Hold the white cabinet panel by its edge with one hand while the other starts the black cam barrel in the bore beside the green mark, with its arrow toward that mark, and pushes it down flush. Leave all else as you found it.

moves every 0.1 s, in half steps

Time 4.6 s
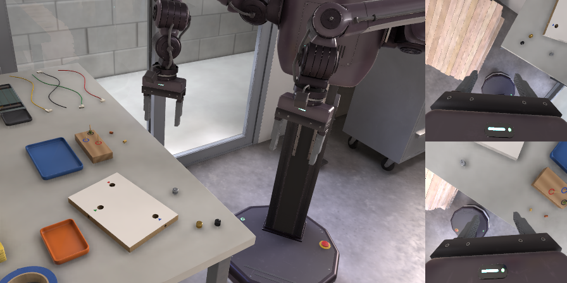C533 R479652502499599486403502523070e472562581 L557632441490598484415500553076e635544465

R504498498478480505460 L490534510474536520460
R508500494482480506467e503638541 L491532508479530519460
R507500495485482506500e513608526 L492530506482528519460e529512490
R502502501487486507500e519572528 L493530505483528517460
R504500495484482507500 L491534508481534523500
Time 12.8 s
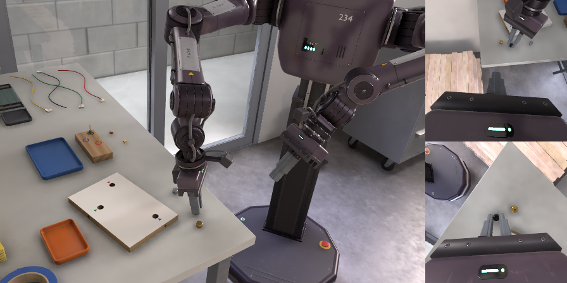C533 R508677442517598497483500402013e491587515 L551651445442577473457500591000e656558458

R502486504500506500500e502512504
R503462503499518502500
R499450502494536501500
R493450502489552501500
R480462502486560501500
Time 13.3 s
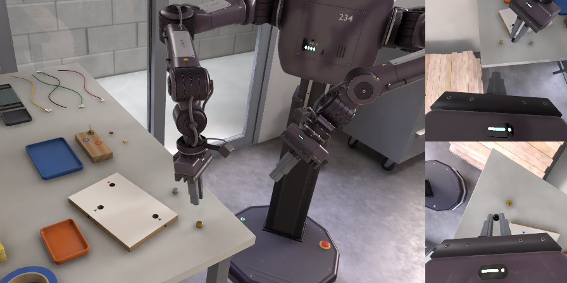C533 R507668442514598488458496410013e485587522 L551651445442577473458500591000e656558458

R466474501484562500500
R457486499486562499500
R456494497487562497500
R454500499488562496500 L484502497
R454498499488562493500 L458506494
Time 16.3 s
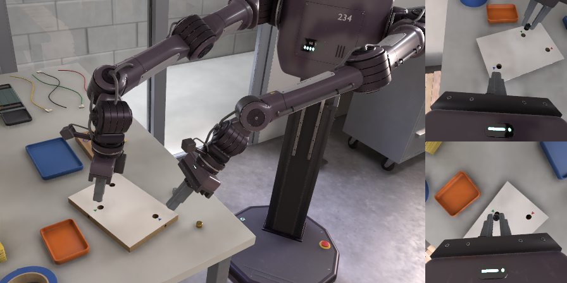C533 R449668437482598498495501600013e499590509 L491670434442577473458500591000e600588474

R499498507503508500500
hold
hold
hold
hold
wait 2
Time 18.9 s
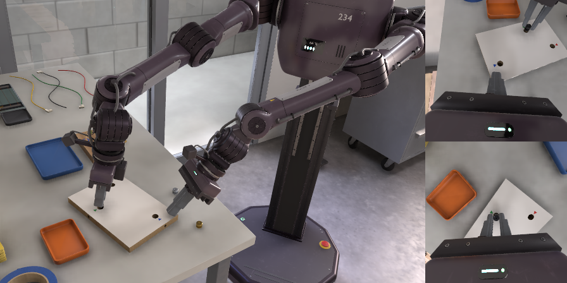C533 R449672437482598500499500600013e498595510 L492674434441576472458500591000e599592475

hold
R505500504
R505504504e502510501
R506506505e502518504
R503506505e499514504
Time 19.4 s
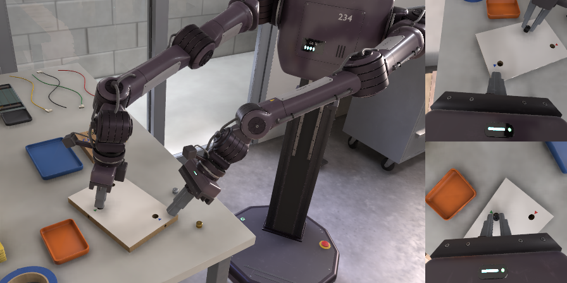C533 R450673437482598500499500600013e498598511 L492674434441576472458500591000e599592475

R505506504e503514503
R505506504e503514503
R506508505e504512501
R507512503e502508501
R507514503500498497500e506512499 L505508504
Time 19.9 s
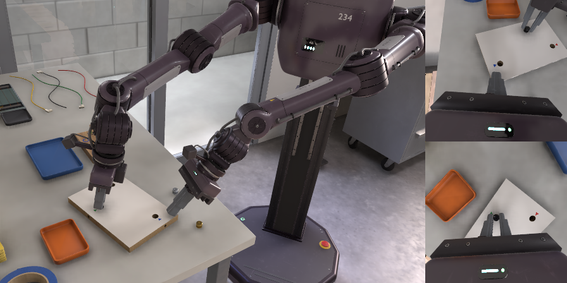C533 R449674437481598499499500600013e498601512 L492674434441576472458500591000e599592475

R509516505
hold
hold
R511518506501500498500
R511522506e506512499
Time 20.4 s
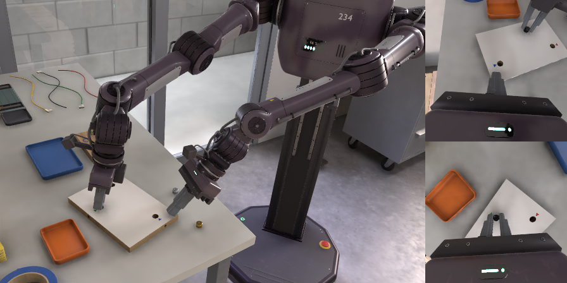C533 R449674437482598499499501600013e498602513 L492674434441576472457500590000e599592475

Re506512499
hold
hold
R508510506
R506498505
R506492505
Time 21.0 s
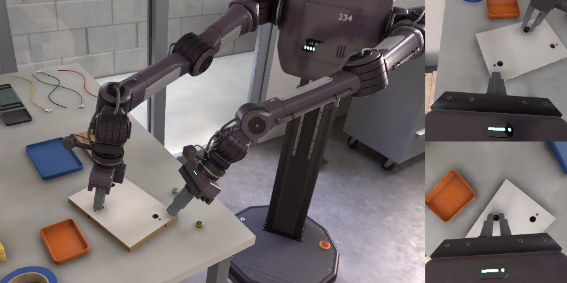C533 R449674437482598499499501600013e498603513 L492674434441576472457500591000e599592475

R506486505 L506508502
R509482508
R514484511
R517492517
R518496520
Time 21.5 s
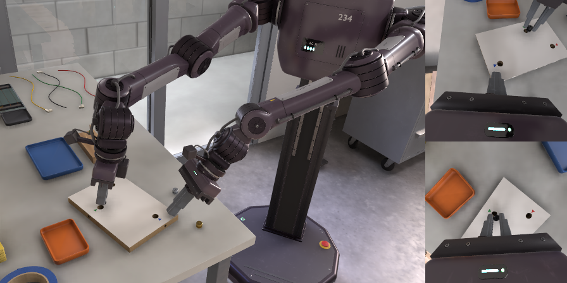C533 R451671439482598499499500600013e497606515 L492674434441576472458500591000e599592475

R516502518
R511504514
R506504508
R505504504500500500510
hold
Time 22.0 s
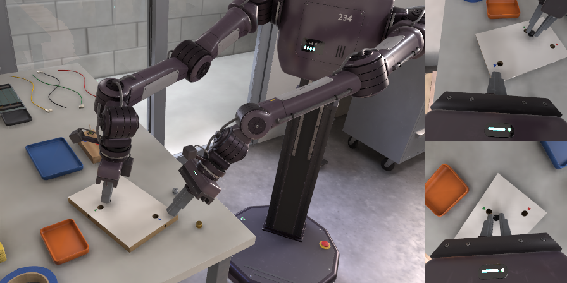C533 R452673441483598499499500600013e497610517 L492674434441576472458500591000e599592475

R503500503
hold
hold
hold
L505508504
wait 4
R503498500
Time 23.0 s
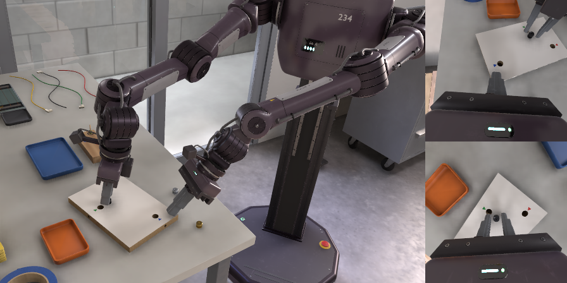C533 R452673441483598499499500600023e497610517 L492674434441576472458500591000e599592475

hold
hold
R505500504
hold
hold
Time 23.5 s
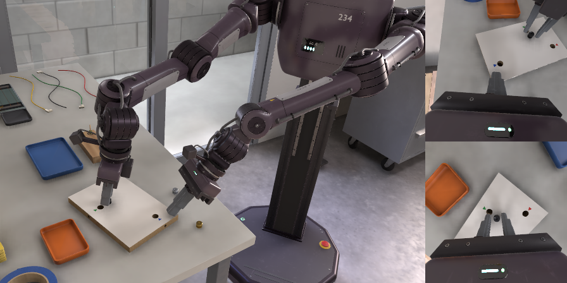C533 R452673441483598499499500600023e497610517 L492674434441576472458500591000e599592475

R505500504
R506502505500500500476
hold
R505498504
hold
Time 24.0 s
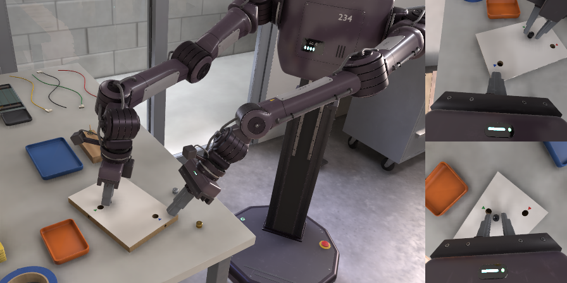C533 R453674442483598499499500600023e497610517 L492674434441576472458500591000e599592475

hold
hold
hold
R500494500
R498490496
R493490489
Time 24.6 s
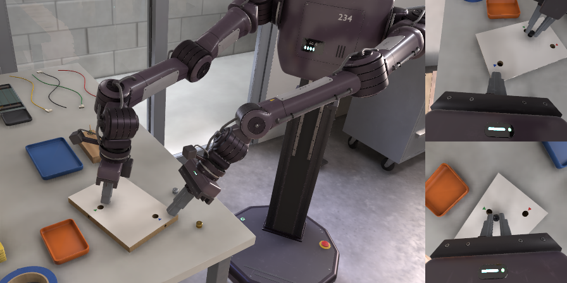C533 R452673441483598499499500600013e497609517 L492674434441576472457500591000e599592475

R490494484
R489496486
R492498491
R497500497
R502502501
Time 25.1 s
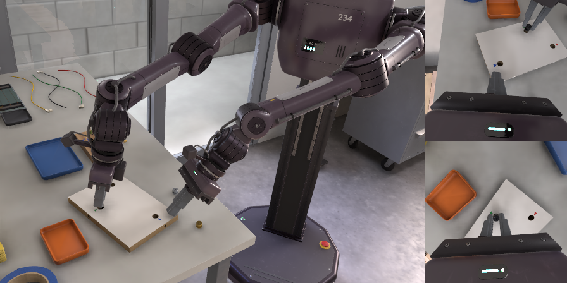C533 R449673437483599500499500600013e498603513 L492674434441576472457500591000e599592475

hold
hold
hold
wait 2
R506496505
hold
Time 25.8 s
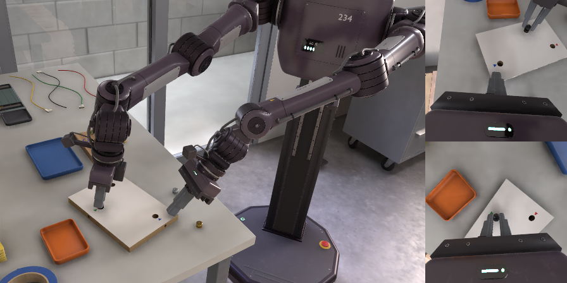C533 R449673437483598499499500600013e498603513 L492674434441576472457500591000e599592475

hold
hold
R505500504
R505502504
R505502504
R505502504
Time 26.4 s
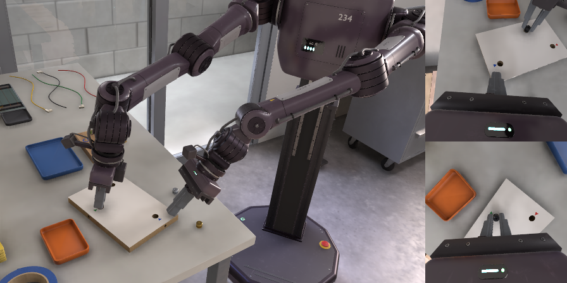C533 R449674437483598499499500600013e498603513 L492674434441576472457500591000e599592475

R505502504
R505502504
hold
hold
R506502505
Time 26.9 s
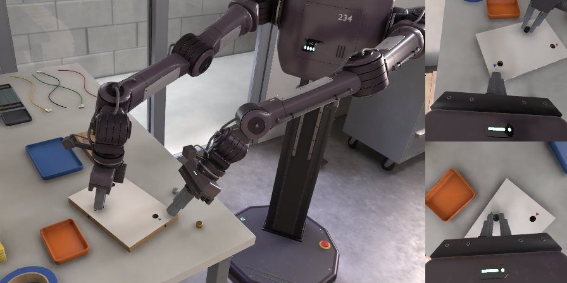C533 R449674437482598499499500600013e498604513 L492674434441576472457500591000e599592475

R506504505
R506508505
R506508505
R506510505
R506510505
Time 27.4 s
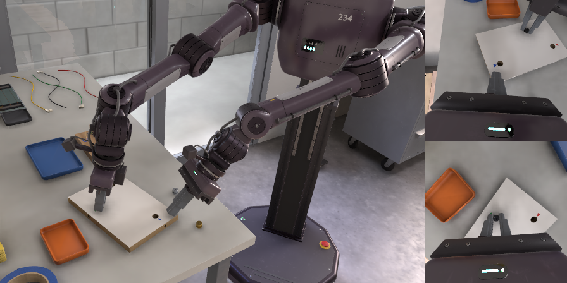C533 R449676437482598499499501600013e498604513 L492674434441576472457500591000e599592475

hold
hold
R505504504501500498510
R505502504
hold
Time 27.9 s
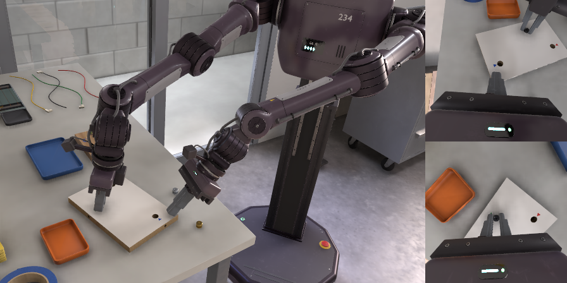C533 R449676437483598500499500600013e499603513 L492674434441576472457500591000e599592475

hold
hold
R503500505
R499490504
R493480505
R496480505
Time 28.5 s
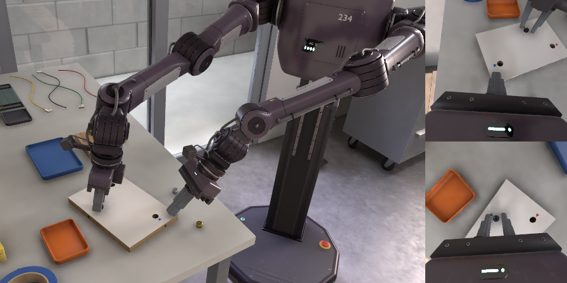C533 R448674437483599500499500600023e498602513 L492674434441576472458500591000e599592475

L506508502
hold
R505498504499500502476
hold
hold
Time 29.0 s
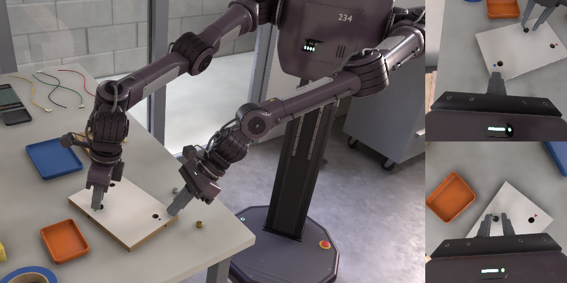C533 R448673437482598499499501600023e498603513 L492674434441576472458500591000e599592475

hold
hold
hold
hold
R505504504
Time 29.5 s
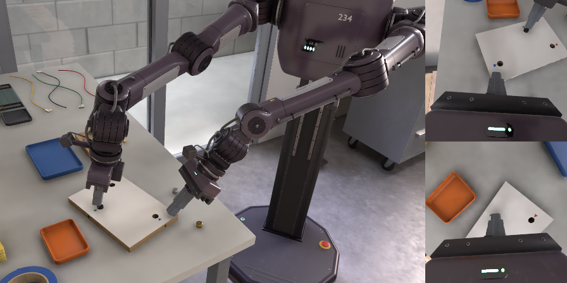C533 R448673437482598499499501600000e498603513 L492674434441576472458500591000e599592475

R505510504
R505510504e507502495
R505508504e505502497
R505512504e505504497
R505516504e507502495
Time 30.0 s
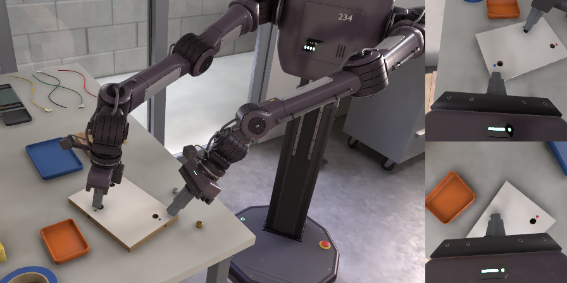C533 R448675437482598499499501600000e498604513 L492674434441576472458500591000e599592475

R505518504e507500495 L505508504
R503518505e504502498
Re504500495
hold
hold
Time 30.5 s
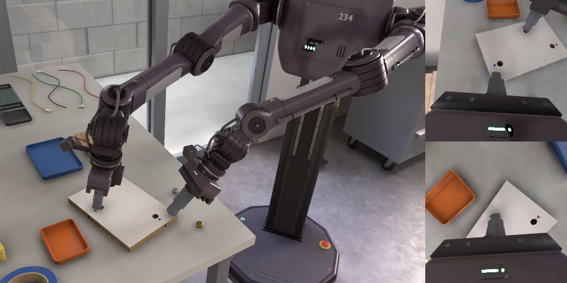C533 R448676437482598499499501600000e499603513 L492674434441576472457500590000e599592475

hold
R506492505 L507486503
R509466508501500498540 L509464505501500498540
R513436513500500500540 L516438508500500500540
R521418525500500500540 L529426518500502500540e531446468
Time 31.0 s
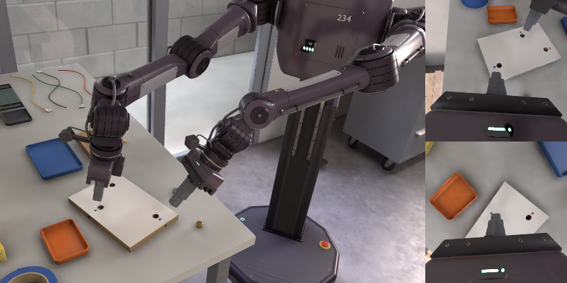C533 R449667438483598500498500600003e497605514 L493666435442576473458500591000e603587471

R531420535500500500540e504520508 L539426522500500500540e535444469
R534428541500500500540e517524498 L542434524500500500540e537452473
R534440538500500500535e530522486 L536448522500500500540e534464481
R527452530e542520477 L530460517500500500538e526474487
R518476520 L518478510
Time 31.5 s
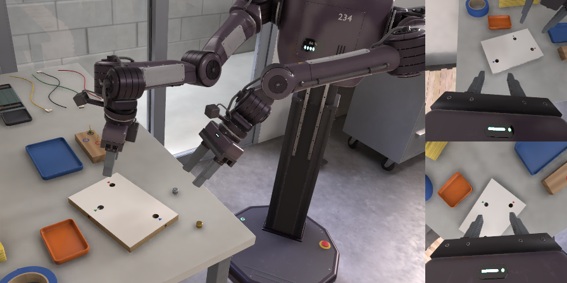C533 R455651447482598498499501600060e504612513 L502651441441576472458500591058e614573464

hold
R505496507
hold
hold
hold
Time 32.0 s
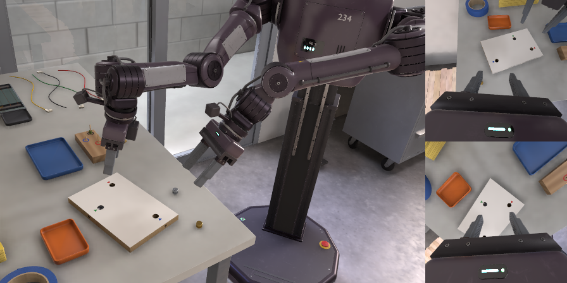C533 R455651447482598499499500600060e506613512 L502651441442576472458500591060e615573463

hold
R507496503
R507494503 L503500500
R507494503
R507496503
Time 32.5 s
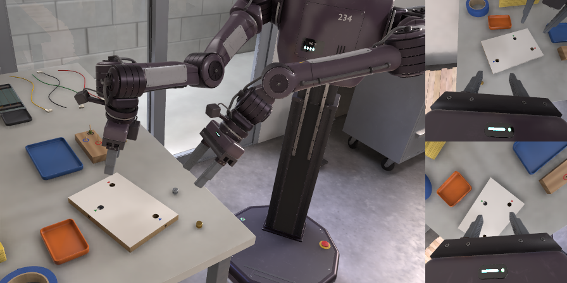C533 R455651447482598499499500600060e506613512 L502651441442576472458500591060e615573463

hold
hold
hold
hold
hold
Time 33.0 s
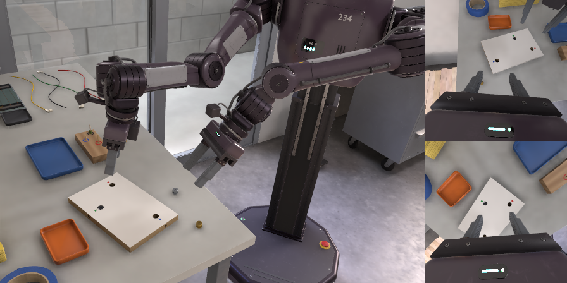C533 R455651447482598499499500600060e506613512 L502651441442576472458500591060e615573463

hold
hold
